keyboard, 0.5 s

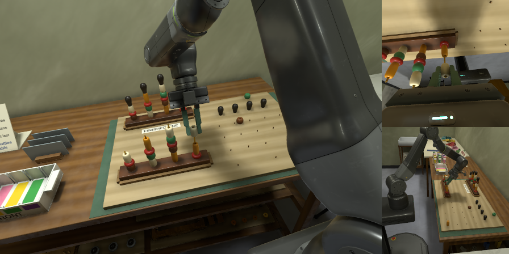R -26 382 474, 9 86 -49, 98 0 18, 21. Base. Camera 533, -6 61 79, 100 9 0

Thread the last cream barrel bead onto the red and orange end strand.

> f28 z13
